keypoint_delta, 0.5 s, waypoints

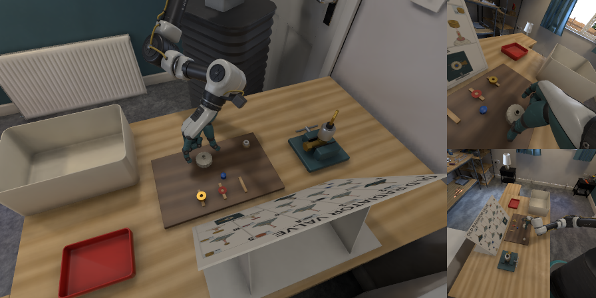R -64 532 399, 10 97 -24, -86 -3 -51, 53, tips 15 -2 124, 15 90 124, 6 44 74, -10 40 66, -21 39 60. Base. Camera 584, -1 79 61, 100 1 0

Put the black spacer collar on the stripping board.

R555448505494498505541500506t501511494i502478484m499500500r500500499l500500500 B500500500
